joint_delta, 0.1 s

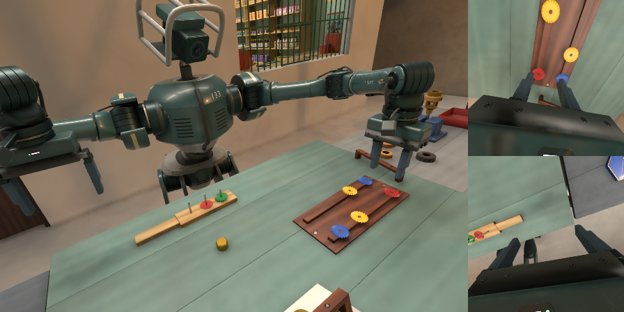R joints 121 75 -91 111 -71 113 -140, 358 -360 166, 1 0 -100, 0 -100 0, 110. L joints 99 45 -85 72 -88 103 -56, 548 321 95, 0 1 -100, -99 -12 0, 48. Torso joints 262. Base. Camera 833 -189 415, -82 33 -47, 42 90 -10

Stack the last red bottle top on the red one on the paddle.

R500501500500500500500500 L478502492459480473452500 B500500500
